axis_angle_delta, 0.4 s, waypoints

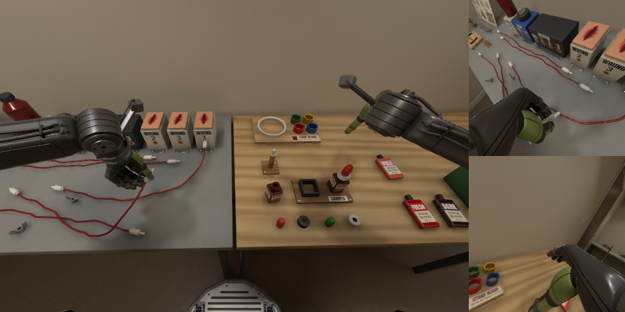R 539 -367 224, 46 -9 -88, 56 -74 36, 96, tips 15 -12 123, 21 106 124, 4 106 125, -13 107 122, -28 104 102. L 409 246 118, 1 -42 -91, -33 -86 39, 8, tips 14 -36 123, 19 -60 125, 3 -59 125, -13 -55 122, -28 -57 109. Base. Head 0 50. Camera 100 0 574, 64 0 -77, 0 -100 0

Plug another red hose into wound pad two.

right position: 0.0 0.0 0.0; rotation: 0.21 0.98 0.06 0.1; thumb: 0.0 0.0 0.0; index: 0.0 0.0 0.0; middle: 0.0 0.0 0.0; ring: 0.0 0.0 0.0; little: 0.0 0.0 0.0
left position: 6.4 3.9 -4.5; rotation: -0.25 0.19 0.95 10.4; gripper: 0.0; thumb: 0.6 -3.4 -1.7; index: 0.1 2.0 -0.9; middle: 0.1 1.1 -0.4; ring: 0.0 0.1 0.0; little: 0.0 0.2 0.0
base: 0.0 0.0 0.0
